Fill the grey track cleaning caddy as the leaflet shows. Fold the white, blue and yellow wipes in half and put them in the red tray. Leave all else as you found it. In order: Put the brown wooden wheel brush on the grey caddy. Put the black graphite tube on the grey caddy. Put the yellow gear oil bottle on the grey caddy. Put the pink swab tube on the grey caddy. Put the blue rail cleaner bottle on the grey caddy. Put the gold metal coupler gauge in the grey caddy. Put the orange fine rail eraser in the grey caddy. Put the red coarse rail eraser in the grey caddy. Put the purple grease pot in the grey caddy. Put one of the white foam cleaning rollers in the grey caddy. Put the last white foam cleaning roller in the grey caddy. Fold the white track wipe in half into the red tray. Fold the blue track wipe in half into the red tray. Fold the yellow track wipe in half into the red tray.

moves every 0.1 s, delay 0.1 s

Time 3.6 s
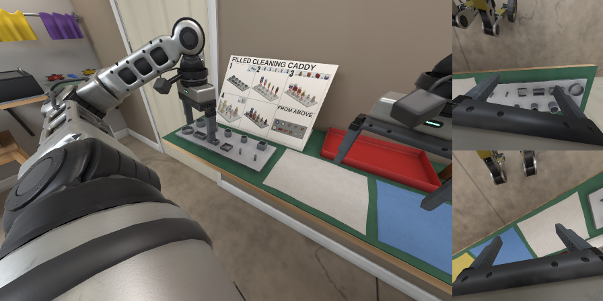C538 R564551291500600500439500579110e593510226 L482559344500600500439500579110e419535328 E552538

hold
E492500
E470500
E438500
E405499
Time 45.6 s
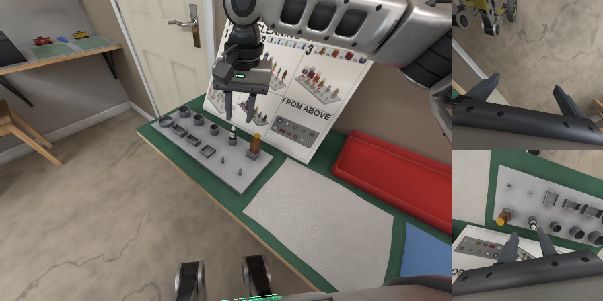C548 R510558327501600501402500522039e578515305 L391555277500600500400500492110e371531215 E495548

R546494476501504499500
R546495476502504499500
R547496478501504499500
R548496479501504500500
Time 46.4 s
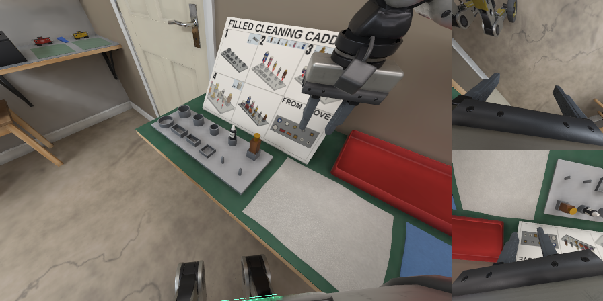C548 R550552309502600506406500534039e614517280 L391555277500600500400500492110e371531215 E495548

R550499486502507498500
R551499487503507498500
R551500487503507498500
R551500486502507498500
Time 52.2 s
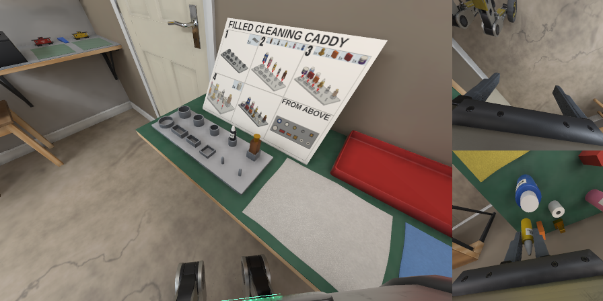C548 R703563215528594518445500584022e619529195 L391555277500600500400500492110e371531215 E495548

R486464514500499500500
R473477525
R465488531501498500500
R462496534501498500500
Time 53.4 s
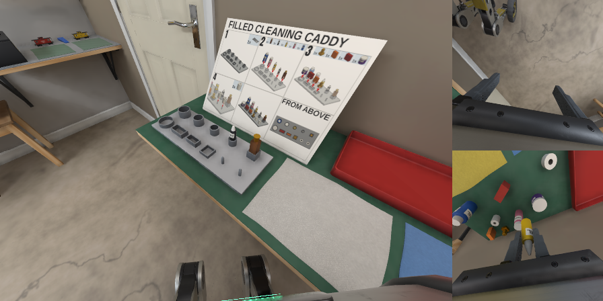C548 R665549251528594520441500581022e613531187 L391555277500600500400500492110e371531215 E495548

R462500537501490501500
R462500537501489501500
R462500537500488500500
R462500538500488500500
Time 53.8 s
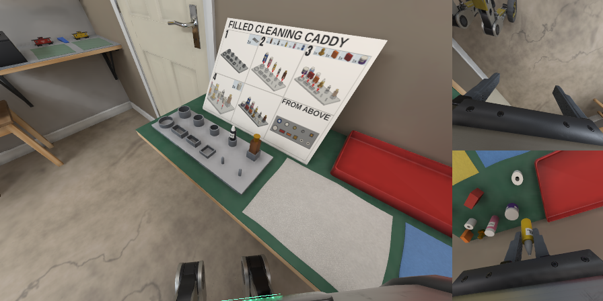C548 R648549267525594524430500572022e617530192 L391555277500600500400500492110e371531215 E495548

R462500538500489501500
R462500537500489501500
R461500536501488500500e515500533
R459500534501488500500e513499534
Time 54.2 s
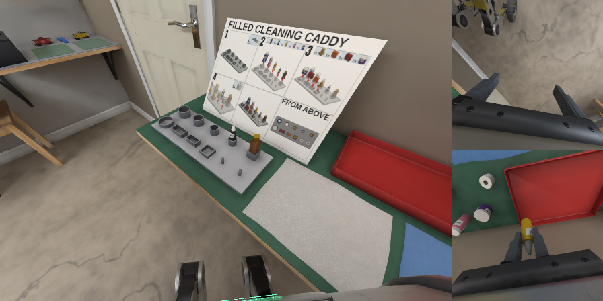C548 R632549283520594527419500559022e623527203 L391555277500600500400500492110e371531215 E495548

R457500532500489500500e513498535
R455500529500488500500e511499539
R454499526500488500500
R453500523500488501500
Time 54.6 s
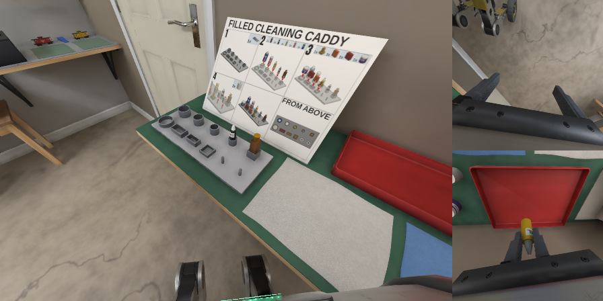C548 R613548297516594531410501544022e629527219 L391555277500600500400500492110e371531215 E495548

R451501520500488501500
R450500517500488500500
R449500513500489500500
R448500510500489501500
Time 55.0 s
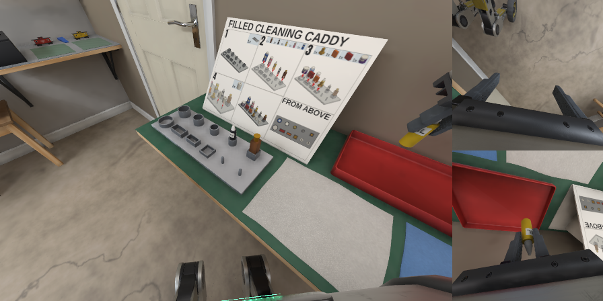C548 R590548306509594533403501525022e630527244 L391555277500600500400500492110e371531215 E495548

R447500509500488501500
R447500508500488500500
R448500509501488500500e480498551
R448500510501488500500
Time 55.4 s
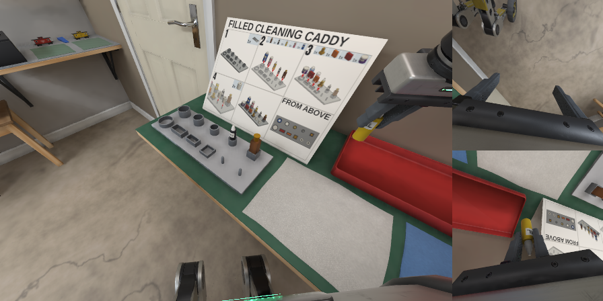C548 R570549310504594534401500511022e626527261 L391555277500600500400500492110e371531215 E495548

R448500512500488501500
R448500514499488501500e469490543
R450500516500490500500e467482537
R451500517501493500500e464482534
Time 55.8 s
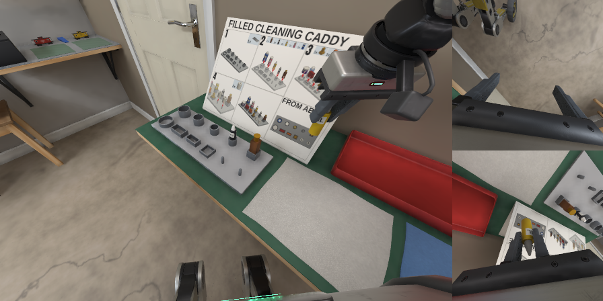C548 R547549315498594533400500493022e614525282 L391555277500600500400500492110e371531215 E495548

R451500519500495501500e462487532
R452500522500496501500
R453500523500496500500
R454500524501495500500
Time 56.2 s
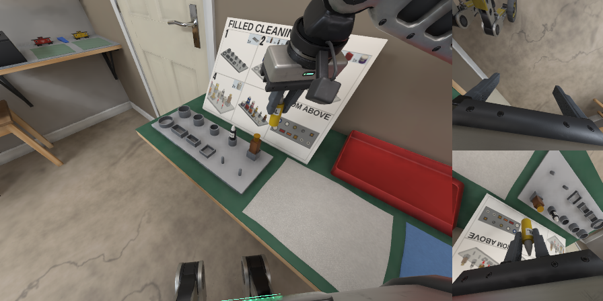C548 R526549323495594533401500485022e597519296 L391555277500600500400500492110e371531215 E495548

R454500525501495501500
R454501526500495501500
R455501526500494500500
R457503525501494500500
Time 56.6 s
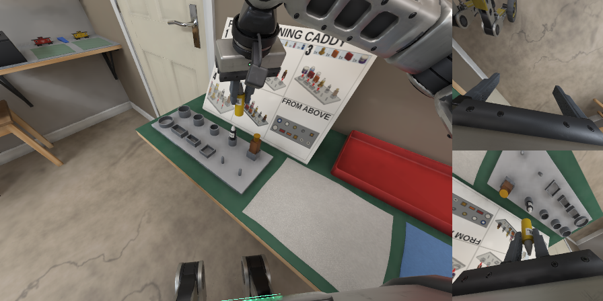C548 R506549334493594532403500478022e579518305 L391555277500600500400500492110e371531215 E495548

R466513520
R478525514
R490531507500499501500e496512502
R498530502e503513501
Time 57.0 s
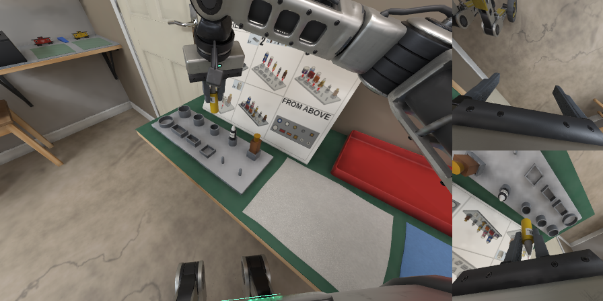C548 R492555342492594533404501473022e565520308 L391555277500600500400500492110e371531215 E495548

R501523500
R501517500
R500509500
R500503500
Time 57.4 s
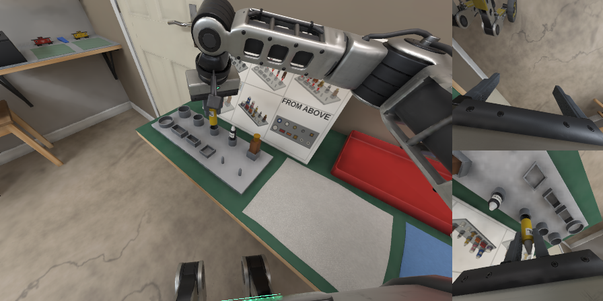C548 R491565342491594532404500472022e566525309 L391555277500600500400500492110e371531215 E495548

hold
hold
R501501500
R501502500
R501503500
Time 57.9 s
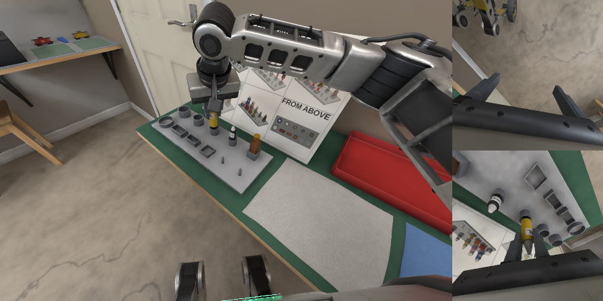C548 R491566342491594532404500472022e566526309 L391555277500600500400500492110e371531215 E495548

R501504500
hold
hold
hold
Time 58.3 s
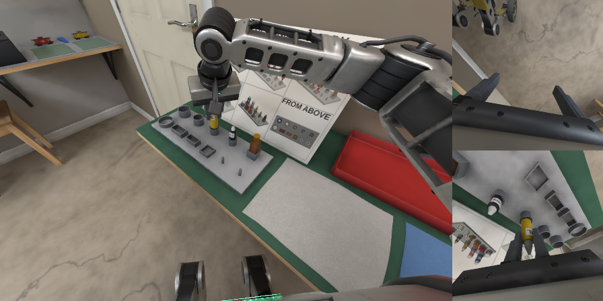C548 R491567342491594532404500472022e566526309 L391555277500600500400500492110e371531215 E495548

R499500500
R499501500
R499503500
R500505500
R500506500
R500506500
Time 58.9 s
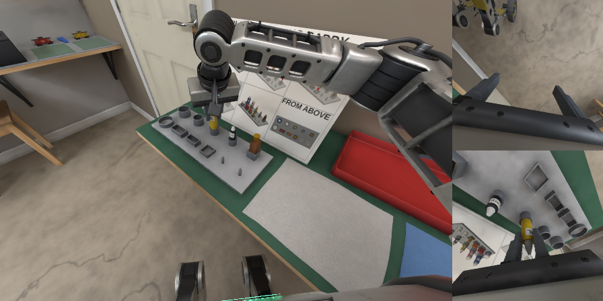C548 R491569342491594532404500472022e566527309 L391555277500600500400500492110e371531215 E495548

R500506500
R500506500
R500506500
R500506500
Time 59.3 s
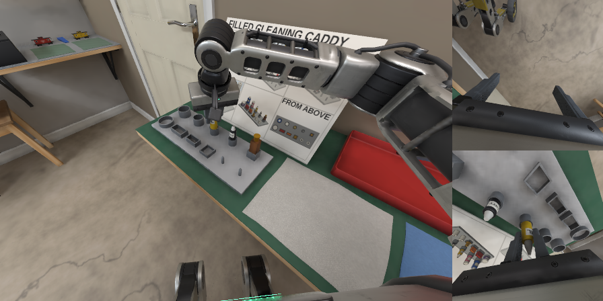C548 R491571342491594532404500472022e566528309 L391555277500600500400500492110e371531215 E495548

R500506500
R501505500
R501503500
R500501500
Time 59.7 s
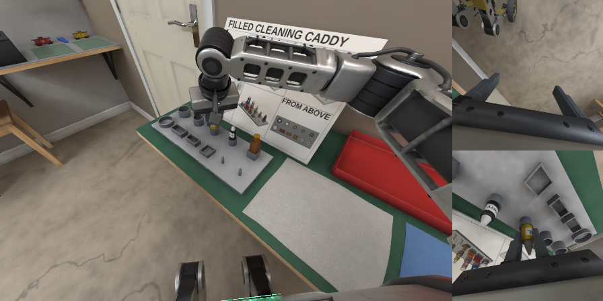C548 R491574342490594532404500472022e566530309 L391555277500600500400500492110e371531215 E495548

hold
hold
R500501500500500500515
hold
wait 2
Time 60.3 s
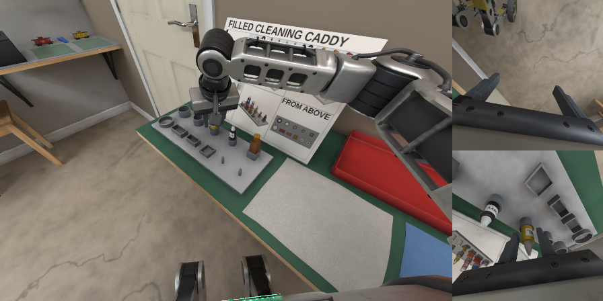C548 R491574342490594532404500472037e566530309 L391555277500600500400500492110e371531215 E495548

hold
hold
R500490500
R500480500
R500471500
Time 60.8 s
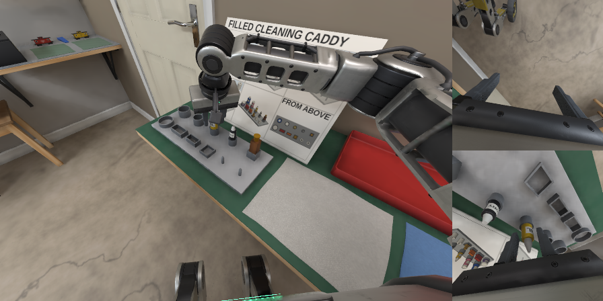C548 R491571342490594533404500472037e566529309 L391555277500600500400500492110e371531215 E495548

R501467499500500500508
R507462496e503478498
R515463491e512479496
R529476484500501500500e527487493
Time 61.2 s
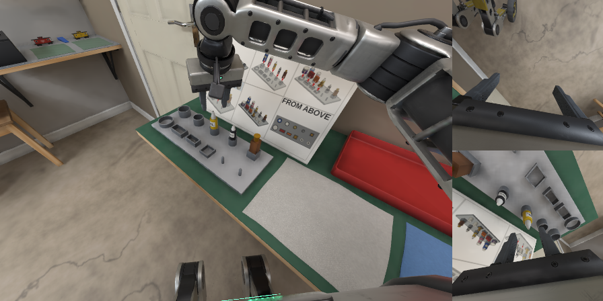C548 R493556341490594533404500472045e567522308 L391555277500600500400500492110e371531215 E495548

R540490478e540498490
R545497475500501500500
R546499474499502500500
R546500474
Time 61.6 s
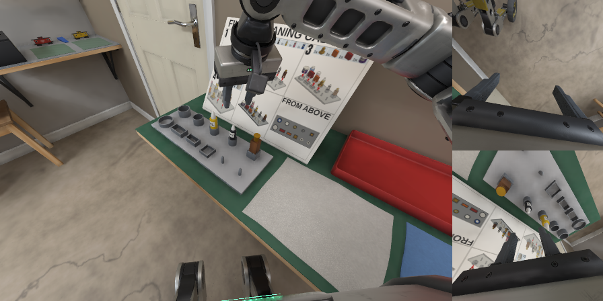C548 R510551332490594533404500473045e581519304 L391554277500600500400500492110e371531215 E495548

R547499475
R548499476500501499500
R548499477
R548500479499502500500
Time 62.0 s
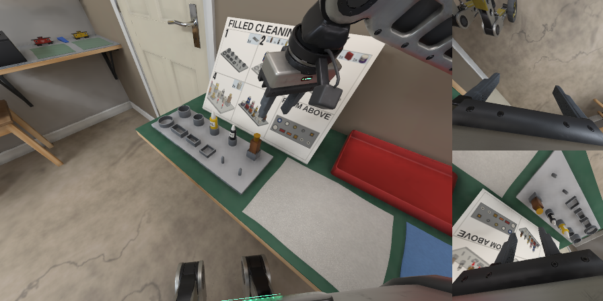C548 R530551321491594533403500475045e600522294 L391555277500600500400500492110e371531215 E495548

R549500481499502500500
R550500483499503499500e538503453
R550500484499504499500
R551500485499504500500
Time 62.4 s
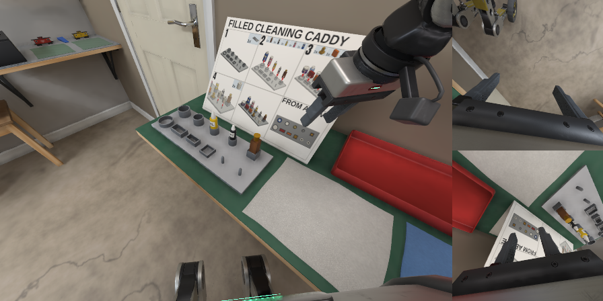C548 R551550313493594533402500478045e618524276 L391555277500600500400500492110e371531215 E495548

R551500486499504500500
R551500488499504499500
R551500488500503499500
R552500488500503500500
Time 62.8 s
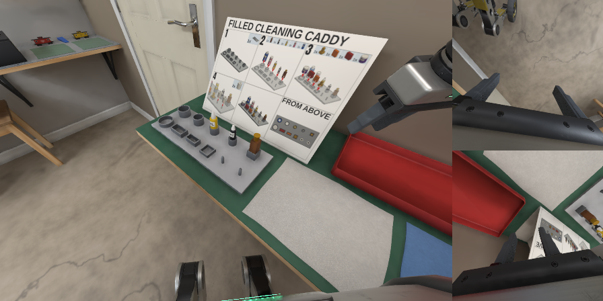C548 R573550308495594532401500484045e628526252 L391555277500600500400500492110e371531215 E495548

R551501487499504500500
R550501485499504499500
R550501483500503499500e497505455
R549501480500503500500e494507457
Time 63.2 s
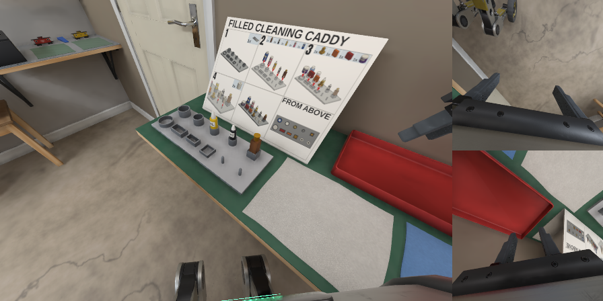C548 R595551301496595532401500489045e630528229 L391555277500600500400500492110e371531215 E495548

R548502479500504500500e491507460
R547502477500504499500e490507465
R547502476499504499500
R545503474499504500500
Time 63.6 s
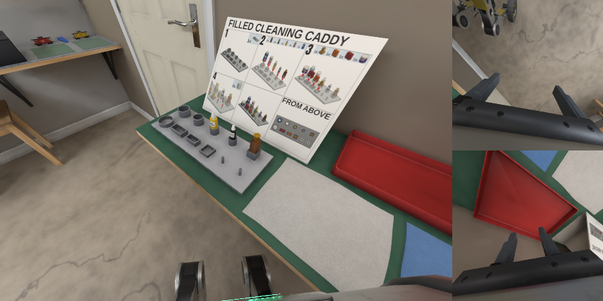C548 R616551292498595533400500494045e627531211 L391554277500600500400500492110e371531215 E495548

R544503472499504500500
R544503471500504499500
R543503471500504499500e490506482
R543503470499504500500e492506486
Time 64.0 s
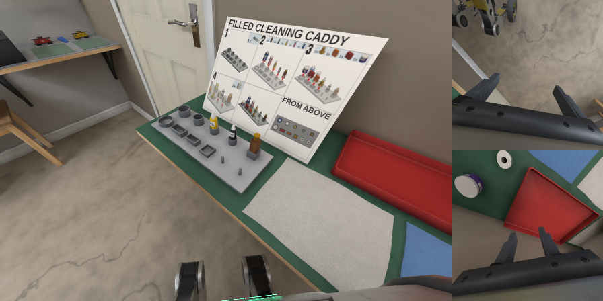C548 R635552280500595532400500500045e622532200 L391554277500600500400500492110e371531215 E495548

R543503470499503500500
R543503470500503499500
R543503471500504499500
R543503470499504500500
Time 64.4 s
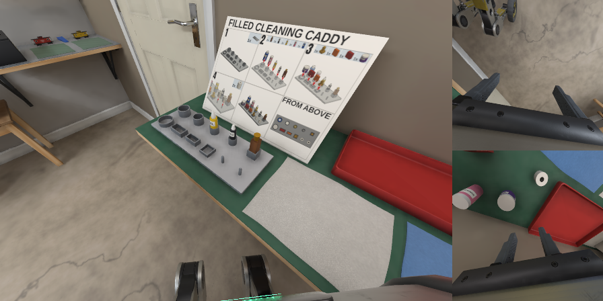C548 R653554267501595532400500505045e618533195 L391554277500600500400500492110e371531215 E495548

R543503470499504500500
R543504471499504499500
R541507472499504499500
R530518480
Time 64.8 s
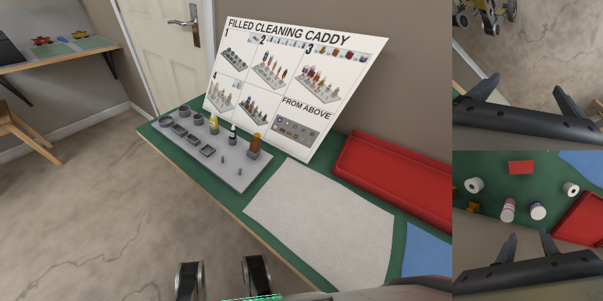C548 R672555254503595531401499510045e618532195 L391554277500600500400500492110e371531215 E495548

R519529488
R509532495
R503529498
R500523500
